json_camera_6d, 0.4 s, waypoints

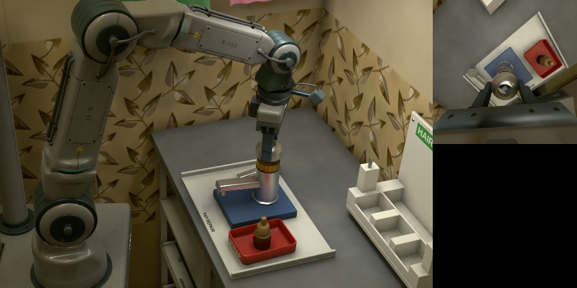R 111 8 1506, -3 82 57, -24 54 -80, 54. Camera 1853, 3 -83 -56
{"arm": {"position": [0.111, 0.008, 1.506], "rotation": [0.969, 0.165, -0.182, -0.244, 0.543, -0.804], "gripper": 0.054}}

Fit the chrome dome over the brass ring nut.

{"arm": {"position": [0.110, 0.031, 1.521], "rotation": [0.969, 0.164, -0.184, -0.244, 0.544, -0.803], "gripper": 0.044}}
